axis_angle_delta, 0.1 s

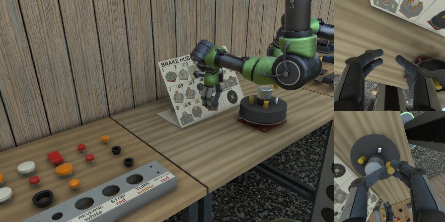R 250 -46 198, -9 4 -99, -94 33 10, 5, tips 0 -11 144, 12 11 146, -12 11 146. L 380 179 123, 0 0 -100, 25 -97 0, 26, tips 0 22 145, 12 -21 146, -12 -21 146. Base. Camera -415 961 618, 74 -52 -43, -59 -81 -5

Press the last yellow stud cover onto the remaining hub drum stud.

right position: 1.4 -3.1 -3.4; rotation: -0.11 0.12 -0.99 14.2; gripper: 0.0; thumb: 0.0 2.8 -1.6; index: 0.0 -2.6 -1.4; middle: 0.0 -2.4 -1.2
left position: 0.0 0.0 0.0; thumb: 0.0 0.0 0.0; index: 0.0 0.0 0.0; middle: 0.0 -0.1 0.0
base: 0.0 0.0 0.0
